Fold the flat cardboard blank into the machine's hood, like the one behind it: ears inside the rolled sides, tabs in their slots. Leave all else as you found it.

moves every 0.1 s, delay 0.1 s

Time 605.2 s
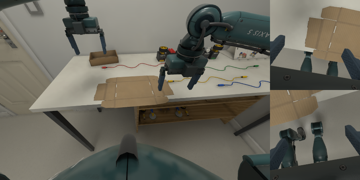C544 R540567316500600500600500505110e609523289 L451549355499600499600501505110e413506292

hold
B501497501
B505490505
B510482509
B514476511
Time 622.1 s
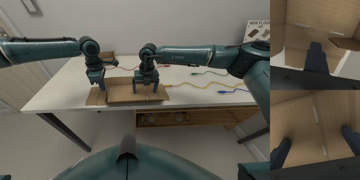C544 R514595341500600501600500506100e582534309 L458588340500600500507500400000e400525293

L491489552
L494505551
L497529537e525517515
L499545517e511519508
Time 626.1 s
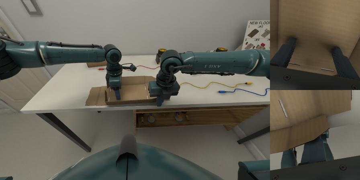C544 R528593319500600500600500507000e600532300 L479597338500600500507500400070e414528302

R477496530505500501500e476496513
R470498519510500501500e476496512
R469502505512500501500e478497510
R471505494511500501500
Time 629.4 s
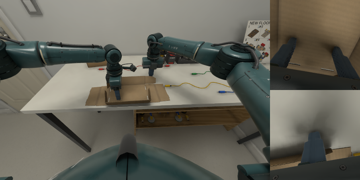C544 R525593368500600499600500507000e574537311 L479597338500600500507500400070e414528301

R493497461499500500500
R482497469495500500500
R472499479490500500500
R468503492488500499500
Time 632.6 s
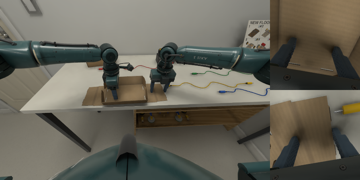C544 R532595342497600500600503507065e597535301 L475596337500600500507500400070e411527300

L500508500
L500512500
Le501503501
L500512500
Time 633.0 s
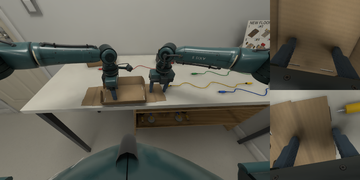C544 R532595342497600500600503507065e597535302 L474597338500600500507500400070e411528300

hold
hold
R497502499
R494502499
R494498499
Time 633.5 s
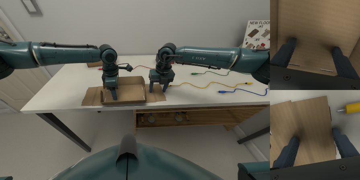C544 R531595342497600501600503507065e596535302 L474597338500600500507500400070e411528300

R495495499
R500496499
R504499500
R503504501
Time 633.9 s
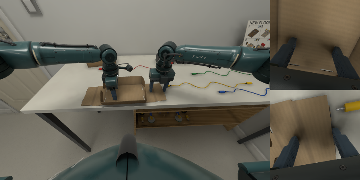C544 R532594341497600500600503507065e597534302 L474597338500600500507500400070e411528300

R500507501
R495505501
R493500501
R494495500
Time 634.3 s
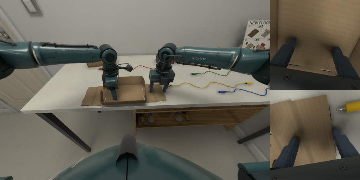C544 R532595342497600500600503507065e597535302 L474597338500600500507500400070e411528300

R494489500
R493485500
R492483500
R489481500
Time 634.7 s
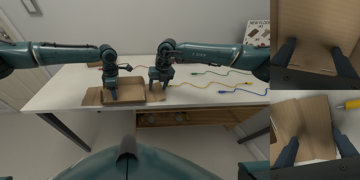C544 R530590341497600500600502507065e596533303 L474597338500600500507500400070e411528300

R487480500
R483479500
R480479500e485486505
R476479500500500501500
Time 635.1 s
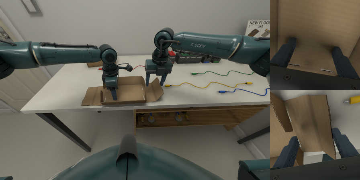C544 R524581341497600500600503507065e592529304 L474597338500600500507500400070e411528300

R473480500
R470483499
R472485499
R496488501
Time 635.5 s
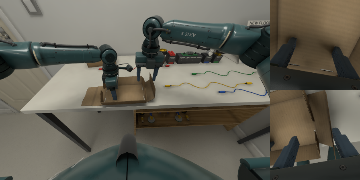C544 R513573340496600500600504507065e583524307 L474597338500600500507500400070e411528300

R525492504500500501460
R544499505500500503460
R550506505499500505460 L500508500500500500538
R550513504499500505462e542511479 L497489500
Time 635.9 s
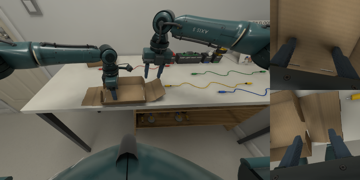C544 R524570341493600500600506507046e589524304 L474597338500600500507500400070e411528300

R546518504 L493467500
R535525502500500501500 L485453499e488477488
R523533501 L477457498e483479485
R512536501 L471474498e479489484
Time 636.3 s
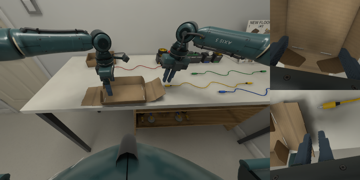C544 R541579342489599500599511507012e605530296 L470582337500600500507500400102e408522297

R504531500 L471491498
R501518499 L481503499
R500506500 L494510500500500501490
L500513500
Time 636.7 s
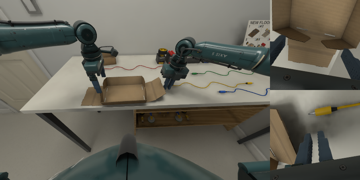C544 R544590342489599500599511507012e607535294 L460579336500600500507500400108e400520291

L500511500500500500473
L500509500
L500509500500500500469
L501511500
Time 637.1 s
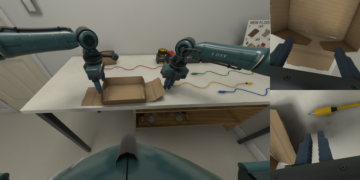C544 R544590342489599500599511507012e607535294 L460583337500600500507500400075e400522292

L501511500500500500477
L502510500
L503508500
L503507500
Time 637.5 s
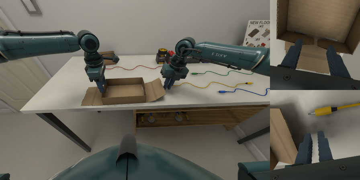C544 R544590342489599500599511507012e607535294 L460585337500600501507501400047e400523292

hold
hold
hold
hold
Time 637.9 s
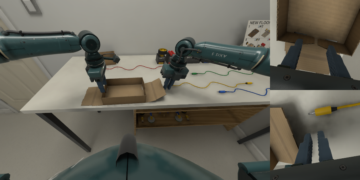C544 R544590342489599500599511507012e607535295 L461585337500600501507501400047e400523293

R494494499499500502508
R488486498499500503523
R484477499500501502500
R481472499500500501523
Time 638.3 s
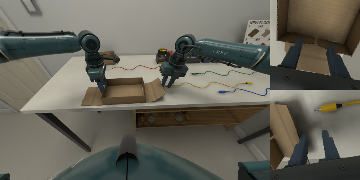C544 R540585342487599499599513506032e606534295 L461585337500600501507501400047e400523293

R478474499
R474480499
R468486499500501502500
R464491499500501504500e480492511
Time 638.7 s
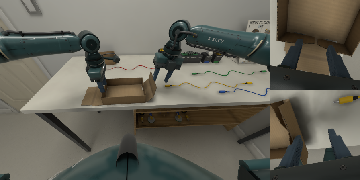C544 R532576341486599499599514507050e600529299 L461585337500600501507501400047e400523293

R467498499500500503500
R473504499
R478510499
R481514499
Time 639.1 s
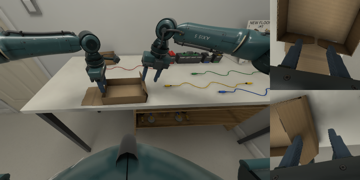C544 R517575340483599499598517506050e592527303 L461585337500600501507501400047e400523293

R485518499
R490520499500500499495
R494520500500500495500
R497519500500499491487
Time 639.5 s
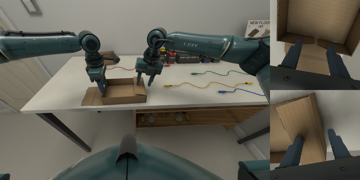C544 R511582340484599499599516506045e587530306 L461585337500600501507501400047e400523293

R499517500501500487500
R501515500501500484493
R502514501501500483500
R503512501501500485497
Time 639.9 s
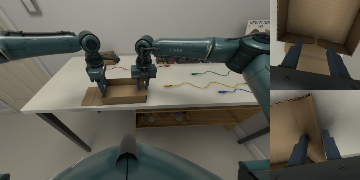C544 R510588340501600500600499506030e578530309 L461585337500600501507501400047e400523293

R504507501501500491500
R504503501500500497487
R504500501
R505499501
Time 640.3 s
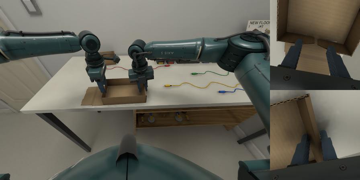C544 R512591340515599501599485506018e572529311 L461585337500600501507501400047e400523293

hold
hold
hold
R501499501500500499495
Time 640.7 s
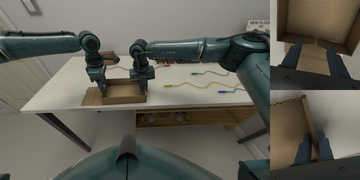C544 R513591340515599501599485506015e573529311 L461585337500600501507501400047e400523293

R501498501
R501499501500500500495
R500500500500500500497
hold
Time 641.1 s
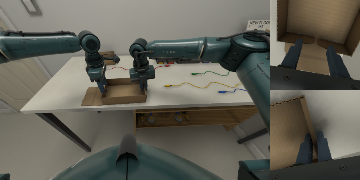C544 R513590340515599501599485506010e573529310 L461585337500600501507501400047e400523293

R501502501500500499497
R501506501
R501510501
R500512500
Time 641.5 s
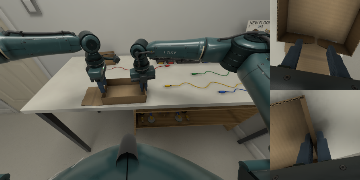C544 R513591340513599501599487506010e574529310 L461585337500600501507501400047e400523293

R500515500
R501518500
R501521500
R501519500
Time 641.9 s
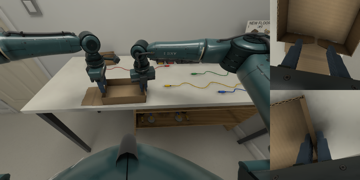C544 R513591340513599502599487506010e574530311 L461585337500600501507501400047e400523293

R501516500499500496520
R500509500
R500501500
R499491501
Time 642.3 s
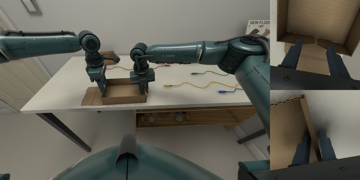C544 R513593340515599501599485506025e574531311 L461585337500600500507500400047e400523293

hold
hold
hold
hold
R498485501500500504500e506491497 L499497500
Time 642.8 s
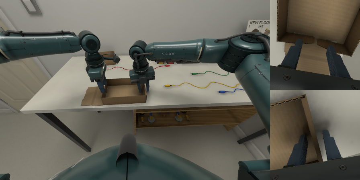C544 R513592340516599501599484506030e573530311 L461585337500600500507500400047e400523293

R496471500500501508500e511486495 L498489500499499500518
R497470500499501511500 L496487500500492500500
R499478500499500511470 L493490499500485500500
R500489500 L490494499500482499500
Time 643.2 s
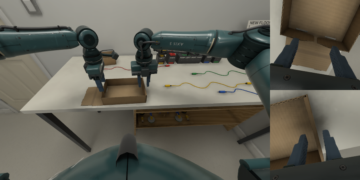C544 R512581340504600500600496506030e577526309 L460581336500600500515500401064e400522292

R500497500500500502500 L488495499500481499500e493495493
R499503500 L487496499499481500500e494494493
R500506500 L487498499499482500500
R500509500 L486499500500482499500
